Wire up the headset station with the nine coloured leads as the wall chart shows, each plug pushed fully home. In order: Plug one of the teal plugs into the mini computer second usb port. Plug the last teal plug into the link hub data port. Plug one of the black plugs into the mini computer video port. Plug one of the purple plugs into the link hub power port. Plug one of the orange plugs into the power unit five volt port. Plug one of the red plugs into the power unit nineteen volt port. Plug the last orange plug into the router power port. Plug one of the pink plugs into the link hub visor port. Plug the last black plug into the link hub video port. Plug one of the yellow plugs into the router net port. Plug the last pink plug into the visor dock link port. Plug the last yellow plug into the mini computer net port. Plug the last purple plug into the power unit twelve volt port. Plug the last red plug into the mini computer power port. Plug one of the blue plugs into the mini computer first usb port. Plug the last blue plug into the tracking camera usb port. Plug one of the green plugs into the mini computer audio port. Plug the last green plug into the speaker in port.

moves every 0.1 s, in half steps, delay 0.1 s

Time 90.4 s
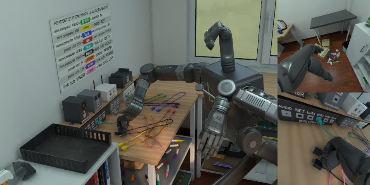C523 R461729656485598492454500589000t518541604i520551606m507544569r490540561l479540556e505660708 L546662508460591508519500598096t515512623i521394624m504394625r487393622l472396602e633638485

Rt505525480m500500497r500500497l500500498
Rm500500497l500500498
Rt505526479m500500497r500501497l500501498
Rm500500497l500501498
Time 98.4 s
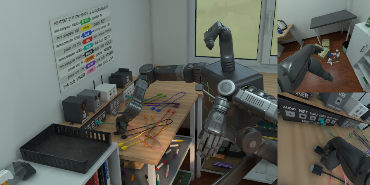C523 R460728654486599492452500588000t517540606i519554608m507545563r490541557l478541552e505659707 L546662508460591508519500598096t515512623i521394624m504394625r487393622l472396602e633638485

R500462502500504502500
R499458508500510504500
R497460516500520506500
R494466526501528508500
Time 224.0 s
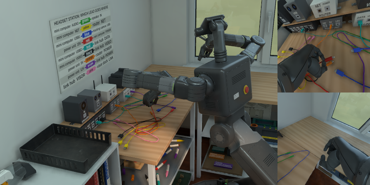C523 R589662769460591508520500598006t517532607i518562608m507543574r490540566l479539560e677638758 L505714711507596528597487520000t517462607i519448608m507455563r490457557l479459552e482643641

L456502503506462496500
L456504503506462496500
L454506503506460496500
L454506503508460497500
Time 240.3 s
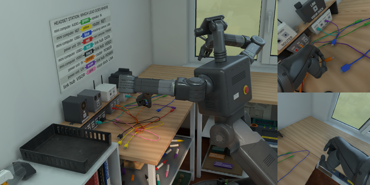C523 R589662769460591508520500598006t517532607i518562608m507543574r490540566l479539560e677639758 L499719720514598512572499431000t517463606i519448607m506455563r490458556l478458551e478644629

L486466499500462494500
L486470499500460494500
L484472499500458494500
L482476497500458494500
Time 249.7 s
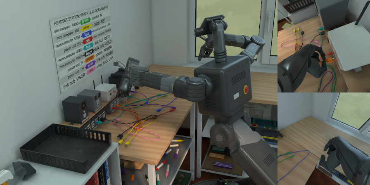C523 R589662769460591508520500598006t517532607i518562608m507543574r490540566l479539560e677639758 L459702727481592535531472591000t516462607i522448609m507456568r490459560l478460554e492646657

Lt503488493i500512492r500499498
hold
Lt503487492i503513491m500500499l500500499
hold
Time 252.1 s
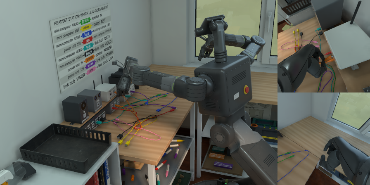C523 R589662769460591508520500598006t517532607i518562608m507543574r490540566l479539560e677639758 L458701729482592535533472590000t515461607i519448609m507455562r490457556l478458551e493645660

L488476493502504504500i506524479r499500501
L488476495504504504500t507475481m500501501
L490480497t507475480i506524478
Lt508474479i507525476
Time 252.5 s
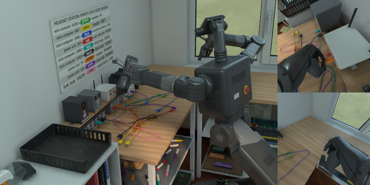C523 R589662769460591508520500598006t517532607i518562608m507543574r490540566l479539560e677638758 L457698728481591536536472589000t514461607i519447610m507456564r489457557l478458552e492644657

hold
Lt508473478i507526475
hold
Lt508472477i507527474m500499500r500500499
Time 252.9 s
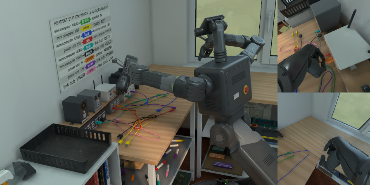C523 R589662769460591508520500598006t517532607i518562608m507543574r490540566l479539560e677639758 L457698728481591536536472589000t514461607i519447610m507456564r489457557l478458552e492644657

hold
Lt509472475i508528472
hold
L496492498502500504500t509471474i508529471m500500499l500500499
L492492499
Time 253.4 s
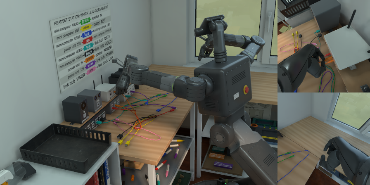C523 R589662769460591508520500598006t517532607i518562608m507543574r490540566l479539560e677639758 L457698728481591536536472589000t514460607i519447610m507455564r490457557l478458552e492644657

L488492501503502508500
L486492503507506515500
L482492503507508517500
L482492501507506513500
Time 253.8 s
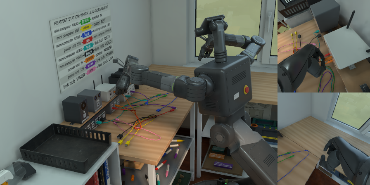C523 R590662769460591508520500598006t517532607i518562608m507543574r490540566l479539560e677639758 L457698729477589539540472587000t514458607i518445610m507455563r490457556l478458551e491644656

L482490501
hold
hold
hold
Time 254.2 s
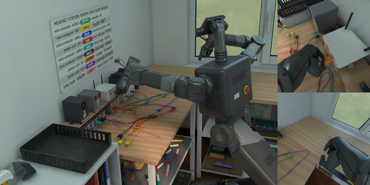C523 R589662769460591508520500598006t517532607i518562608m507543574r490540566l479539560e677638758 L456698729476588540542472586000t513458606i518444610m507455563r490457556l478458551e490644655

L482490503
L480488502
L478488504
L477488506
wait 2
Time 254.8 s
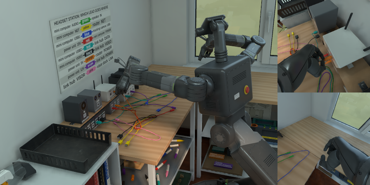C523 R590662768460591508520500598006t517532607i518562608m507543574r490540566l479539560e677638758 L456697729476588540542472586000t513457606i518443610m507455563r490457556l478458551e491643656

L476490502
hold
hold
R477504508500502500500 L490494499502498502500
R457510515500506500500 L500496496t509474477i508531472
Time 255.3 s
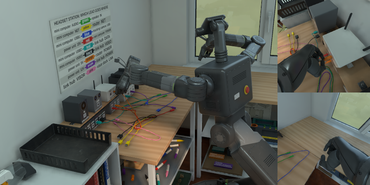C523 R589662769460591508521500598006t517532607i518562608m507543574r490540566l479539560e676638759 L456697729475588540542472586000t514457606i518443610m507455563r490457556l478458551e490643656

R441516518500516498500 L502498496500500500500t507481484i506526479m500501502r500501502l500501501
R441516512500526498500 L502496496t505496496i502510492m500501506r501503504l501501503
R447514506500536498500 L504486496t504509500i500496497m499501510r500502508l501502507
R454514503500538498500 L508474495t504511501i500493498r500501507l501501505
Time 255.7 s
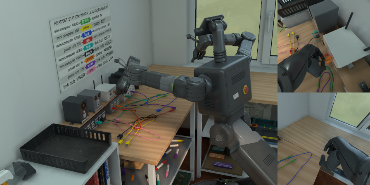C523 R577666772463592514536500593006t517532607i518562608m507543574r490540566l479539560e660631765 L457697729476588540542472587000t516460606i518444608m507456568r490460560l478460554e490643655

R458514501500538498500e405458515 L519462489t503511501i500493499r500500505
R458514501500540500500e409454507 L529460484t500506501m500500502l500500502
R462510499500540500500e416452500 L532460474500502500500t499501500i499499500r500500502
R464510499500540498500e416458496 L533466464500504500500t499499500i499501500m500500501r500500501l500500502
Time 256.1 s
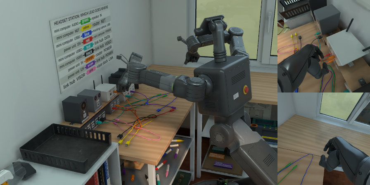C523 R569669773469592523560500580006t517532607i518562608m507543574r490540566l479539560e642622767 L462690727475588541542472586008t518469607i518437607m506457573r490460565l478460558e488639652

R464510499500540498500e417460490 L532462444498512502500e476464448
R466512499498538498500e421464486 L530462426494518504500l500501501e471452430
R466510499498538500500e423466482 L525456408492528505500e470438414
R466510499498538500500e425472480 L519458401490534505500e475440402
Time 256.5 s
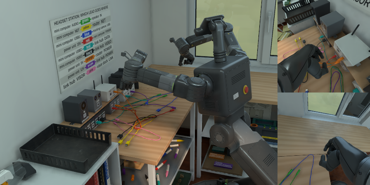C523 R563672774476593529577500564006t517532607i518562608m507543574r490540566l479539560e630617765 L467684716477588541550475583006t517469607i518438608m506457574r490460566l478461559e484633643

R466510497498538500500e423478478 L513462403489536507500e478454398
R466512499498540498500e424480474 L509466408489538507500e483470400
R464514499498540498500e422486472 L504470414491538509500
R462512501500538500500e424490470 L500468416491536509500
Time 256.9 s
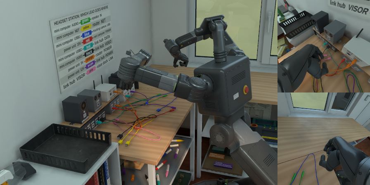C523 R556675774487593533593499537006t517532607i518562608m507543574r490540566l479539560e611611759 L470676695483590540573484566006t517469607i518438608m506457574r490460566l478461560e480623618

R462512501500538500500e430506477 L498468416491536509500
R460514501498538500500e429520481 L498468414493538512500
R456518501498536500500 L499468408495538512500
R452518500498532500500 L501468402495536512500
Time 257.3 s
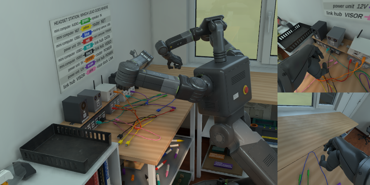C523 R549678775495594534599499515006t517532607i518562608m507543574r490540566l479539560e600612755 L470671681486591540587492548006t517469607i518438608m506457574r490460566l478461560e479622601

R452520502500520500500 L506468396495532510500
R456518503500510502500 L512470393495528508500
R472512502 L518472399498518506500
L519476409
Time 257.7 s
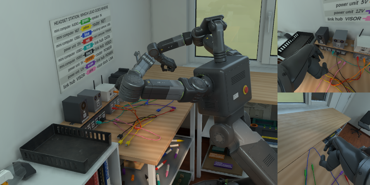C523 R539682775500594534600499502006t517532607i518562608m507543574r490540566l479539560e587620751 L471665657489591540596499528006t517469607i518438608m506457574r490460566l478461560e487632569

L519482429
L516486447
L510492471498502500500
hold
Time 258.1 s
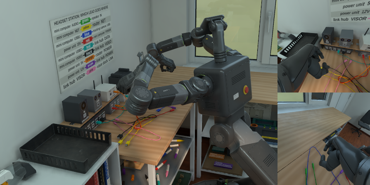C523 R538682775499594534600500502006t517532607i518562608m507543574r490540566l479539560e587620751 L474662646489591540596500527006t517469607i518438608m506457574r490460566l478461560e492638558

hold
hold
hold
hold
R506498502 L504496502
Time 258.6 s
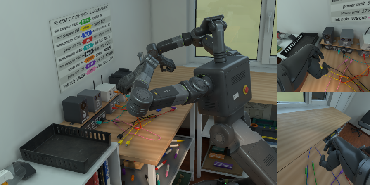C523 R538682775499594534600500502006t517532607i518562608m507543574r490540566l479539560e587620751 L474662646489591540596500527006t517469607i518438608m506457574r490460566l478461560e492638558

R506498502
hold
L504496500
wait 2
B500500502
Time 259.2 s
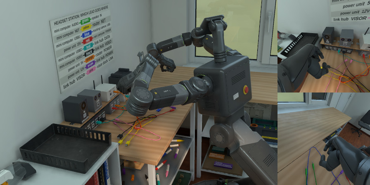C523 R539682775499594534600500502006t517532607i518562608m507543574r490540566l479539560e587619751 L474662646489591540596500527006t517469607i518438608m506457574r490460566l478461560e492638558

B500501510
B500503522
B500506536
B500507547
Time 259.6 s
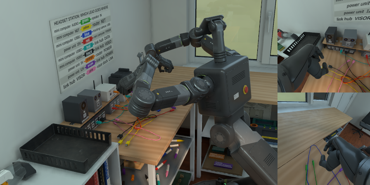C523 R531682771497594534600500508006t517532607i518562608m507543574r490540566l479539560e580619749 L473662638487591539595500532006t517469607i518438608m506457574r490460566l478461560e496638551

B499509558
B499510566
B499511572
B499512578
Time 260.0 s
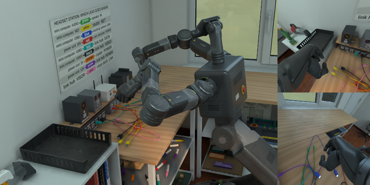C523 R505682751491594533597500526006t517532607i518562608m507543574r490540566l479539560e558619740 L473662610480591536587500549006t517469607i518438608m506457574r490460566l478461560e512638530

B499512580
B499512581
B499512579
B499511575
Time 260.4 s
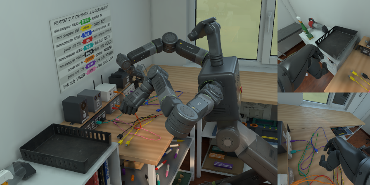C523 R479682721484594530588500548006t517532607i518562608m507543574r490540566l479539560e533619722 L481662577472591531574500568006t517469607i518438608m506457574r490460566l478461560e537638507

B499510567
B499509559
B499508549
B499506538
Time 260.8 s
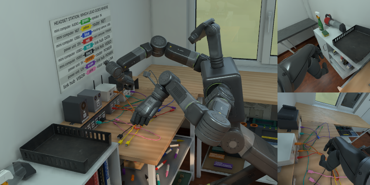C523 R465682695479594527578500562006t517532607i518562608m507543574r490540566l479539560e518619705 L491662553467591525561500579006t517469607i518438608m506457574r490460566l478461560e559638494

B500504526
B500502513
R502498504
hold
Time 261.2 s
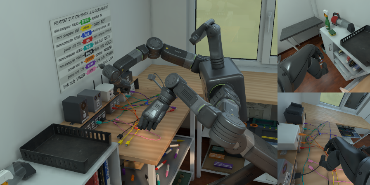C523 R461682687478594526575500566006t517532607i518562608m507543574r490540566l479539560e514620700 L495662547466591524557500582006t517469607i518438608m506457574r490460566l478461560e565638491

hold
hold
hold
R493510512t500496500i500504500
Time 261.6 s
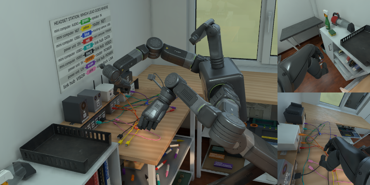C523 R461682687477594526575500566006t517532607i518562608m507543574r490540566l479539560e514619700 L495662547466591524557500582006t517469607i518438608m506457574r490460566l478461560e565638491

R484526521
R482546525502498502500t500496500
R484556521
R487562519504496504500
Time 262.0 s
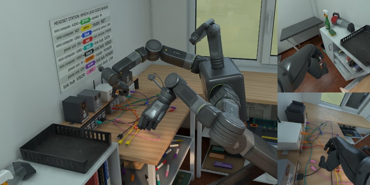C523 R458690691477594527575500567012t517528607i518566608m507543574r490540566l479539560e512624700 L495662547466591523557500582006t517469607i518438608m506457574r490460566l478461560e565638491

R489562517504496504500
R491564515506496504500
R491566515504496504500
R493566514504496504500
